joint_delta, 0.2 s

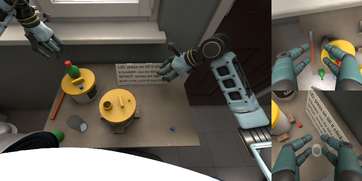R joints 41 24 -36 105 63 -90 66, 491 -30 164, 15 54 -83, 96 -26 1, 18, tips 19 -17 131, 19 17 131, -19 18 132, -19 -18 132. L joints 48 72 -29 95 -101 110 -71, 448 452 215, 1 0 -100, 9 -100 0, 31, tips 19 24 131, 19 -24 131, -19 -23 131, -19 23 131. Torso joints 605. Base. Camera 120 16 580, 51 11 -85, 21 -98 0

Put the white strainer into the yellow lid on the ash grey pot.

R507451457574463471609501t500500500i500500500m500497499r500504499 L500500500500500500500499t500500500i500500500m500501500r500500500
